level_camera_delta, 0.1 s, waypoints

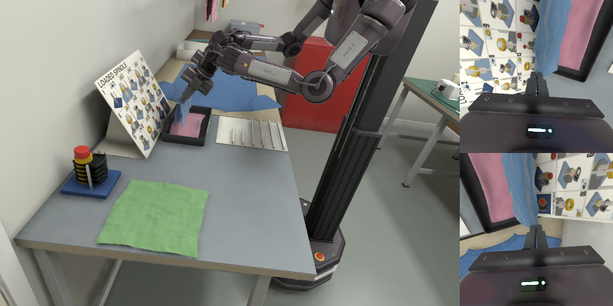R -114 432 1212, -53 85 2, -85 -53 3, 2. L -123 432 992, -53 85 2, 85 53 -3, 2. Base. Camera 606, 7 55 84, 99 -12 0

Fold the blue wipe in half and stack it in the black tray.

R467499501500499500503 L466500500500499500498 B500500500
